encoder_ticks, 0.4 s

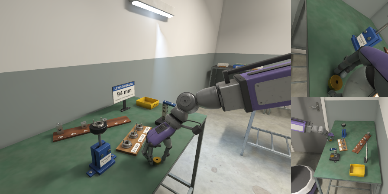R joints 7 68 33 33 -42 -57, 612 12 19, 0 0 -100, 86 51 0, 36, tips 15 22 122, 24 72 123, 6 73 123, -9 31 79, -18 32 70. Torso joints 709. Base. Camera 553 424 400, 23 -91 -33, -97 -25 1
2128,2826,33,2421,1565,1400,36,15,22,122,24,72,123,6,73,123,-9,31,79,-18,32,70,709,0,0,2048

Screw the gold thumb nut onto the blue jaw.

2128,2822,34,2424,1568,1395,11,15,28,122,24,65,123,6,65,123,-9,31,78,-18,32,70,709,0,0,2048
